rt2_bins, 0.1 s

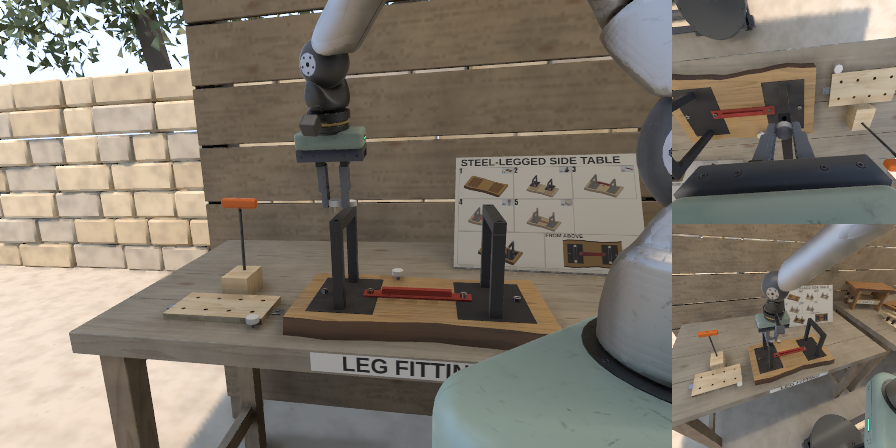R 553 43 236, 14 -11 -98, 65 76 0, 23. Camera -85 379 355, 86 -45 -22, -47 -88 -4

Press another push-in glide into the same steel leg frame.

0 128 128 126 128 128 127 225
